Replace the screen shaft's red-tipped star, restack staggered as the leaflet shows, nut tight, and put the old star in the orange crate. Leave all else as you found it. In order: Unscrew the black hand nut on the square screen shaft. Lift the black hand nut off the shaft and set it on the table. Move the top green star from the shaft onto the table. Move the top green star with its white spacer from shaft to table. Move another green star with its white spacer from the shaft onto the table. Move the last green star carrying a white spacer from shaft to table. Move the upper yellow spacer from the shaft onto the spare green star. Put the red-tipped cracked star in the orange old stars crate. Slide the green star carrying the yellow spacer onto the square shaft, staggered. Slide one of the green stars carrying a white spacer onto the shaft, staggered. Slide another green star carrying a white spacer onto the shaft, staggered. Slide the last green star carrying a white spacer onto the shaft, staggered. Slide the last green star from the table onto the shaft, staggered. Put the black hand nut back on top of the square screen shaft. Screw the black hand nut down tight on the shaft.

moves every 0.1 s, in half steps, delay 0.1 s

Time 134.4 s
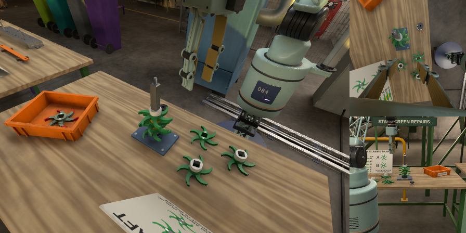C542 R525559355499600501573500568071e592396413

R571574483498490498500
R571574481498490498500
R570572479498488498500
R569570481498488498500
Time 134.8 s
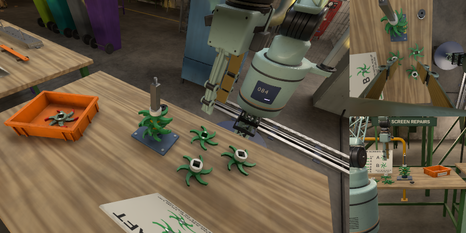C542 R541575350499600501567500574071e593400404

R569574481498490498500
R569574481498490498500
R571572483498488498500
R571572481498488498500
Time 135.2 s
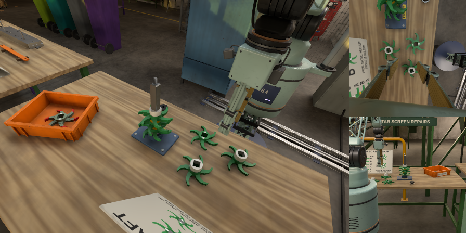C542 R557591346499600501560500580071e594406392

R569572481498490498500
R563570482498490498500
R547558487498492498500
R528544494
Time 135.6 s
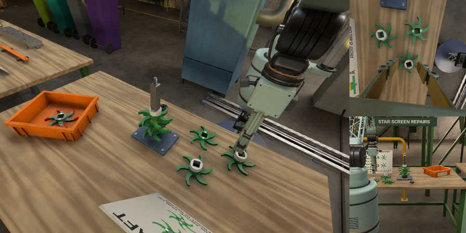C542 R571607342499600501554500584071e596414379

R512522497
hold
hold
hold
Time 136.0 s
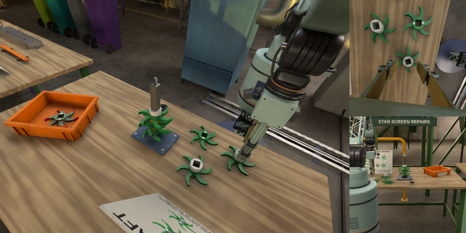C542 R574611342500600500553500585071e596416377

hold
hold
R498522500
R498542500500498500500
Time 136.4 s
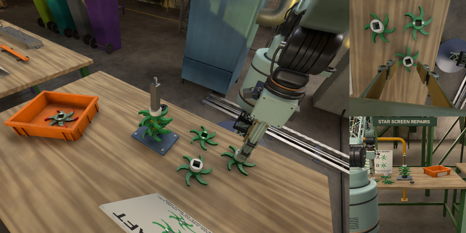C542 R574612341500600500553500585071e595417376

R498548498
R502542500
R500538500
R500534500
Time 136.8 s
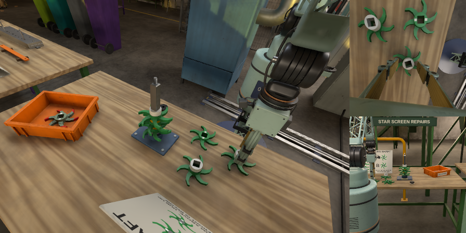C542 R574622341500600501552499585071e591425370

R500518500498500500500
hold
hold
R500498500500500500460
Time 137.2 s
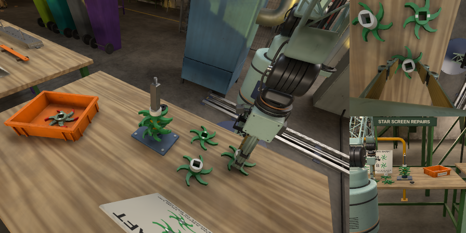C542 R573625341500600500552500585071e590427368

R500500500500500500460
R500500500500500500460
R500500500500500500469
R500500500
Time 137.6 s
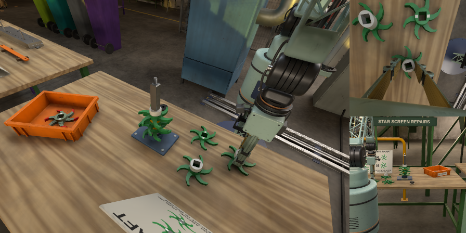C542 R573625341500600500552500585047e590427368

hold
hold
hold
R500476500
R498448500
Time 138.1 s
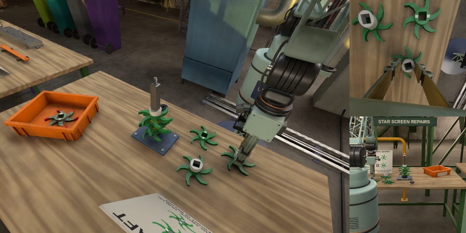C542 R573624341500600500552500585047e591425370

R496420504
R486408503500502500500
R467408510502506498500
R447418514502510498500
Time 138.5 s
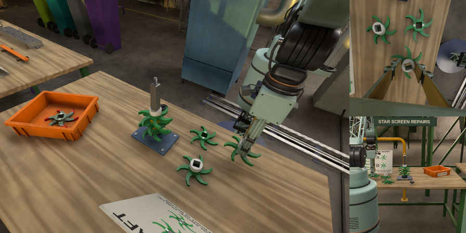C542 R570604343500600499554501584047e596412383

R433426516502510498500
R431426519502510500500
R431428519502512502500
R431428519502512502500
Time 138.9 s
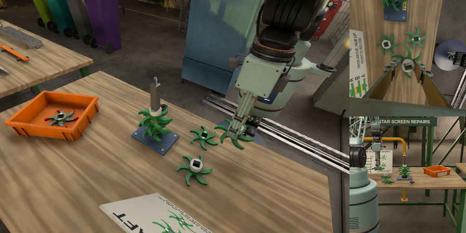C542 R555588347501600499561500579047e594404397

R431426519502512502500
R431426519502510502500
R431428517502510502500
R429430519502512502500
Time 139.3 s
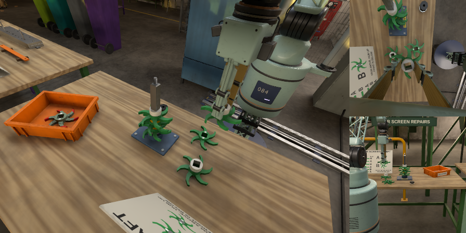C542 R540571351501600499567500574047e593398408

R429428519502512502500
R431428519502510502500
R429432519502510502500
R423438519502512502500
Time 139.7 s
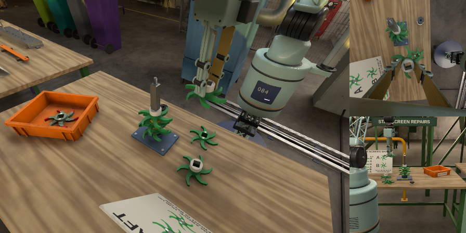C542 R524555355501600499573500568047e591395416

R414450522502512502500
R410464524502512502500
R404480526500512502500
R404494528500510502500
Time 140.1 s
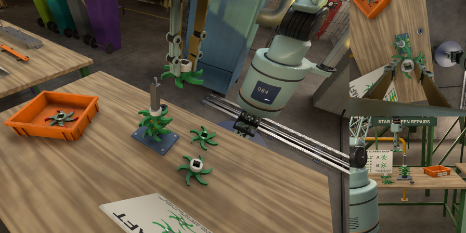C542 R505546360501600499579500561047e584398420

R414508524502508502500
R433518518502508504500
R461526509
R484530505
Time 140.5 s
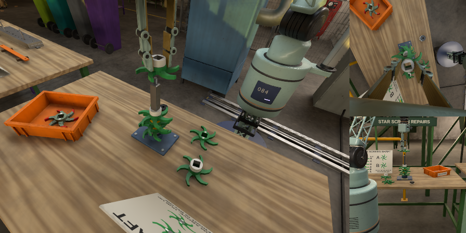C542 R490549365502600500582499557047e573403420

R496522500
hold
hold
hold
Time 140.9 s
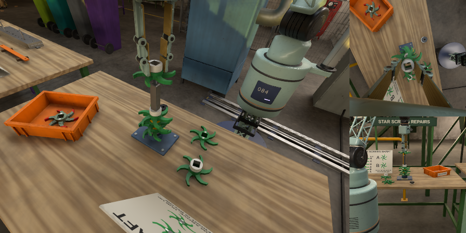C542 R490552365500600500582500557047e573404419

R500518500500502500500
R500534500
R500538500
R502530500
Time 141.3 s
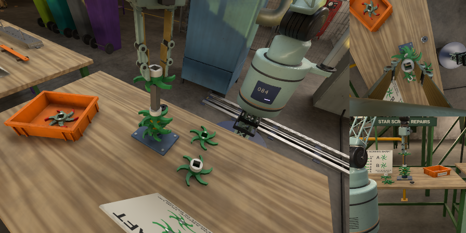C542 R490558365500600500583500556047e571406418

R500524500
R500520500
R500518500
R500520500
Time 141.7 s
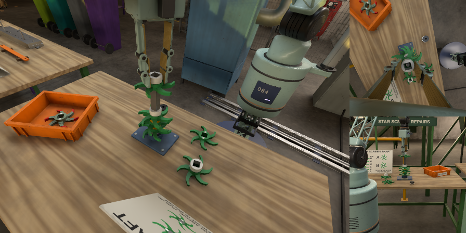C542 R490563365500600500583500556047e569408416

R500520500
R500520500
R500524500
R500532500
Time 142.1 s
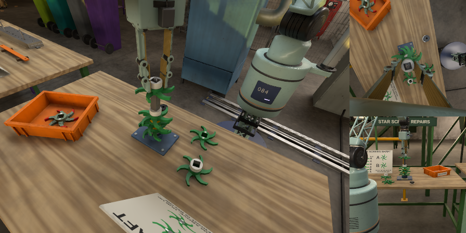C542 R490568365500600500583500556047e567409415

R500546500
R500556500
R500558500
R500550500
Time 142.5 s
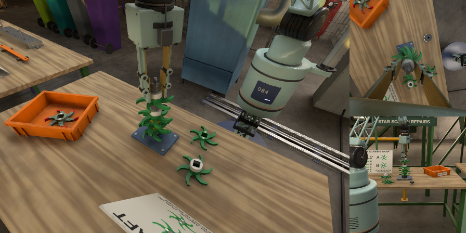C542 R490580365500600500583500556047e562415412

R500536500
R500524500
hold
hold
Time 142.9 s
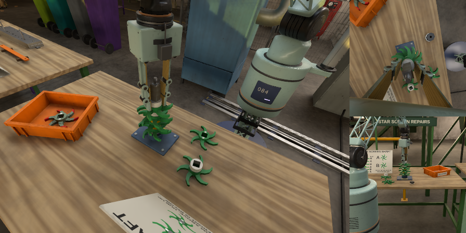C542 R490585365500600500583500556047e560417410

hold
R500502500500500500524
hold
hold
hold
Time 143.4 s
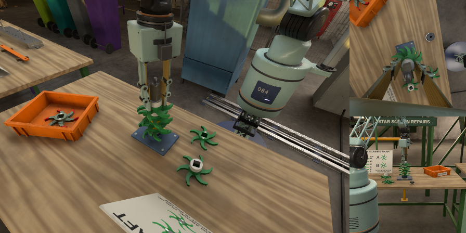C542 R490586365500600500583500556063e560417410

hold
hold
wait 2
R500476500
R500448500
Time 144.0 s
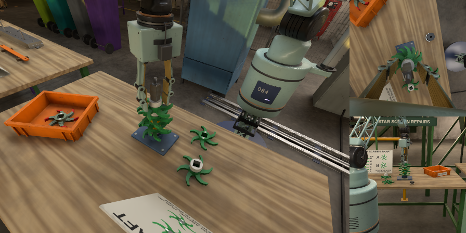C542 R490585365500600500583500556071e561416411

R502420502
R500410500
R498400500500500498500
R500400498
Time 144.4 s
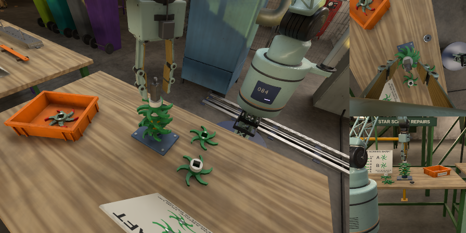C542 R490567365499600499583501556071e569407417

R509406493
R521414481502498498500
R543446459502496498500
R564482438502492498500
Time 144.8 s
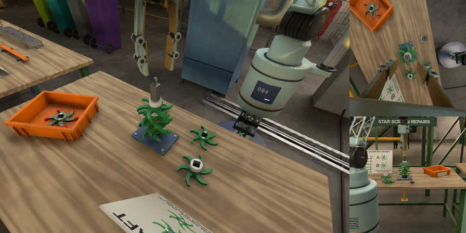C542 R493547362499600499582501557071e578401419

R573506429500490498500
R573512431500492498500
R566530438500492498500
R560554444498490498500
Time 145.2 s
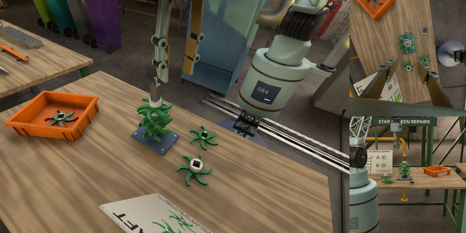C542 R509548347499600500579500562071e585401411

R547574457498490498500
R534586468498492498500
R528596474498492498500
R524596478496492500500
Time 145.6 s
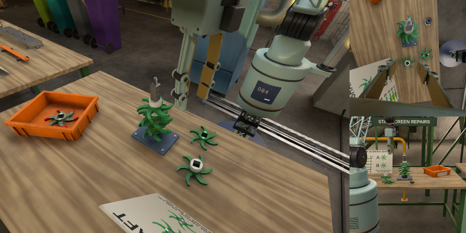C542 R518565338500600501574499567071e583407401

R526596478496492500500
R524596478498492500500
R523596480498492500500
R523594480498492500500
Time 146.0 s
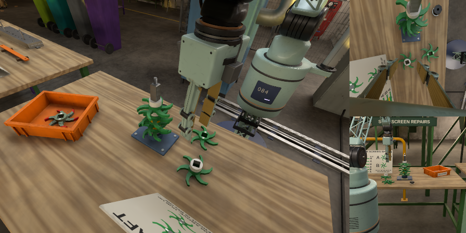C542 R524587333500600501570499572071e578417390

R523592480498492500500
R523588480498494502500
R517570485496496502500
R511550493496496502500
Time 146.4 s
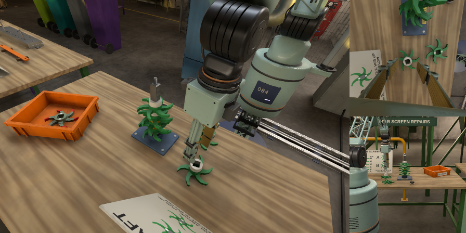C542 R529607329500600501566499575071e574427380

R502526498
R500506498498500500500
hold
hold
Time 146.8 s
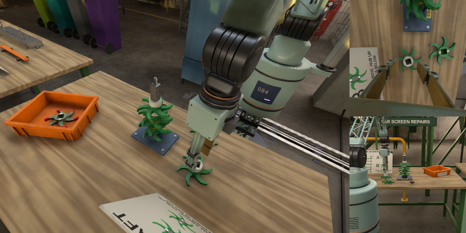C542 R529611328500600500565500576071e573429378

hold
R500522500
R502542500
R500550500
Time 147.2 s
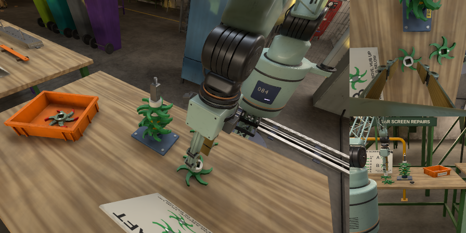C542 R529614328500600500565500576071e571432377

R500542500
R500538500
R500534500
R500518502
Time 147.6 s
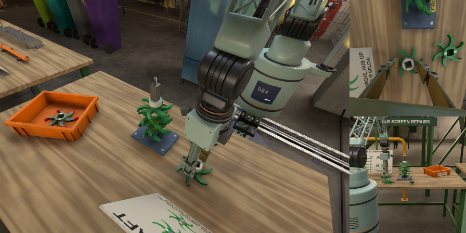C542 R530624328501600500565499576071e568438373

hold
hold
R500498500500500500460
R500500500500500500460
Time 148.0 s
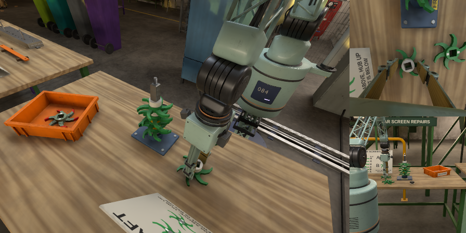C542 R530625328500600500565500576071e568438373

R500500500500500500460
R500500500500500500460
R500500500500500500470
hold
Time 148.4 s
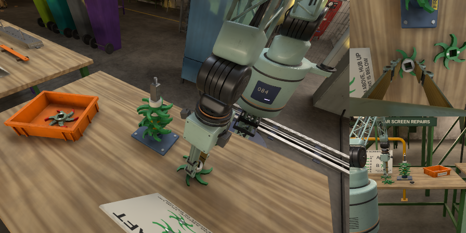C542 R530625328500600500565500576047e568438373

hold
hold
R500474500
R500444500
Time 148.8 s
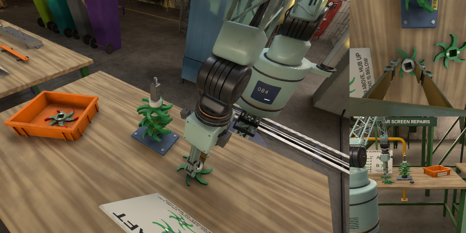C542 R529624328500600500565500576047e569437374

R500414502
R494400504500502500500
R487394513502504498500
R479396521502506498500
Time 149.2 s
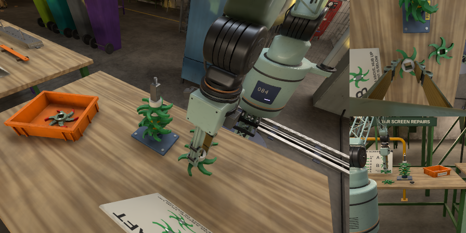C542 R528602330499600499566501575047e575423383

R474400522502508498500
R474398524502510498500
R472400524502508498500
R472400524502508498500
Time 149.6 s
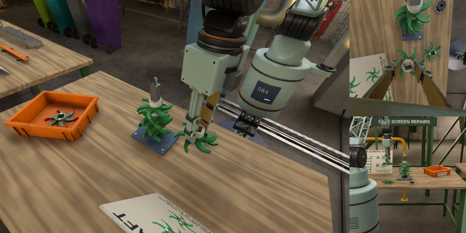C542 R523580335500600499571501571047e580411396

R472398524502508500500
R470398524502508500500
R468404528502510498500
R460412535502510498500
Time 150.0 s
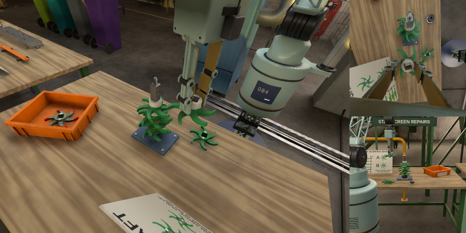C542 R516558341500600499576501566047e585403407

R444430550502510498500
R432452562502510500500
R421476569502508500500
R423492571502508500500
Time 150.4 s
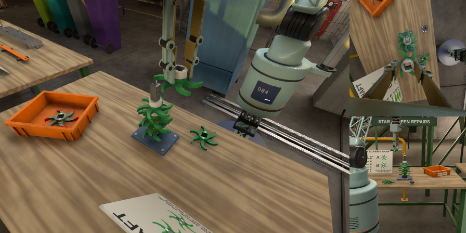C542 R503546353501600499580500560047e581400416

R430508563502508502500
R444514552502506502500
R466524532504504504500
R485532513
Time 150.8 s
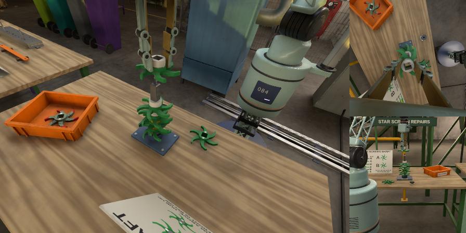C542 R490549365501600499583499556047e574403420

R496522502
R500506500
hold
hold
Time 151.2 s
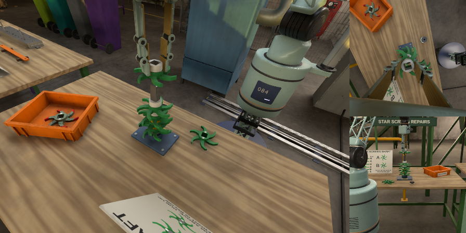C542 R490552365500600500583500556047e573404419

R500518500
R500536498
R498540498498500500500
R500530500
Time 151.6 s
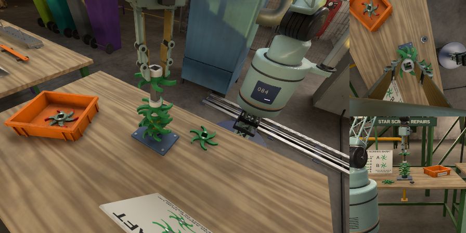C542 R490558365500600500583500556047e571406418

R500524502
R500522500
R500522500
R502522500
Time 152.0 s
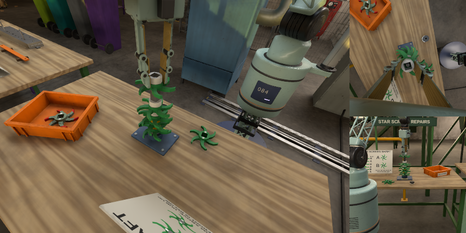C542 R490564365500600500583500556047e569408417

R500522500
R500522500
R500530500
R500538500
